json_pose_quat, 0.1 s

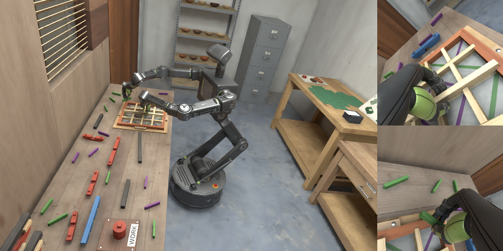R 632 -229 94, 0 0 -100, 47 -88 0, 6, tips 15 35 124, 24 56 125, 7 55 126, -10 42 56, -22 42 51. L 508 -85 42, -1 -4 -100, 35 94 -4, 21, tips 15 -29 124, 24 -64 126, 7 -65 126, -10 -42 60, -22 -40 55. Base. Camera 901 1420 984, -37 -75 -54, -92 35 14
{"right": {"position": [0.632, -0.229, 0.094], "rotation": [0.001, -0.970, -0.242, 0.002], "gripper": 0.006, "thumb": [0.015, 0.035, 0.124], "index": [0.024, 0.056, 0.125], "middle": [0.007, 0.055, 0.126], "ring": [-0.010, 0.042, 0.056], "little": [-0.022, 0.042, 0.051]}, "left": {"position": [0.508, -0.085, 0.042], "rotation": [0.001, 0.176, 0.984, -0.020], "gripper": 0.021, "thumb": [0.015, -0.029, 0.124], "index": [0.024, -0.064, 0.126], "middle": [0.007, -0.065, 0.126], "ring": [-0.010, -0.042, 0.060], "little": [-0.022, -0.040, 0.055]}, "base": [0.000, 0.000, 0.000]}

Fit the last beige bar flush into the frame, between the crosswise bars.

{"right": {"gripper": 0.000, "thumb": [0.016, 0.043, 0.122], "index": [0.023, 0.052, 0.124], "middle": [0.006, 0.051, 0.123], "ring": [-0.010, 0.042, 0.057], "little": [-0.021, 0.042, 0.051]}, "left": {"position": [0.508, -0.085, 0.043], "index": [0.024, -0.065, 0.126], "ring": [-0.010, -0.039, 0.063], "little": [-0.021, -0.039, 0.057]}}
